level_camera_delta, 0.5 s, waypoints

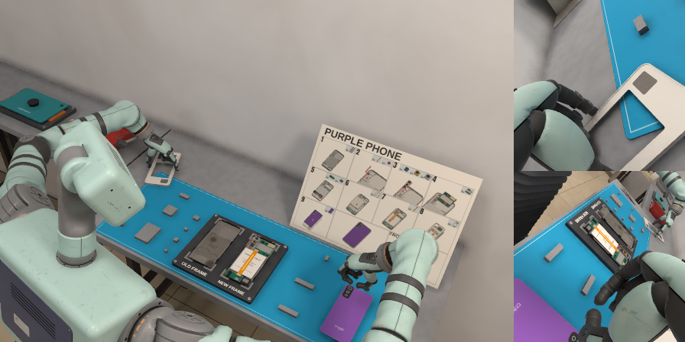R 260 933 694, 0 100 0, -85 0 53, 1, tips 15 29 91, 15 50 92, 6 36 62. L -247 1044 1208, 0 100 0, -99 0 12, 51, tips 13 4 104, 13 -84 105, 5 -37 62. Base. Camera 1053, 3 66 75, 100 -4 0

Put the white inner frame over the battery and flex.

R500500500500500500501t499500500i500500500m500500500 L500488500500500500485t500497501i500504501m500500500 B500500500
